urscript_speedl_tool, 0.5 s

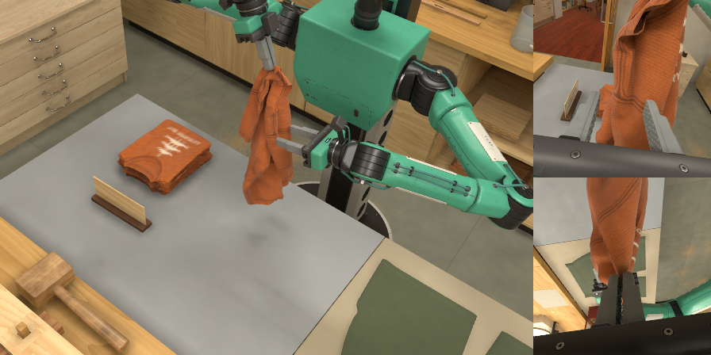R 66 760 1098, 34 91 -24, 57 0 82, 3. L 121 903 1017, -80 21 56, 57 1 82, 48. Base. Camera 1304, 6 72 70, 100 -8 0

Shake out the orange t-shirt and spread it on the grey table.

speedl(in_tool([0.000, 0.001, 0.000, 0.00, 0.00, 0.00]), a=5) # right
rq_move(255) # right
speedl(in_tool([-0.001, 0.000, 0.083, 0.00, 0.00, 0.00]), a=5) # left
rq_move(143) # left
set_base([0.000, 0.000, 0.000])
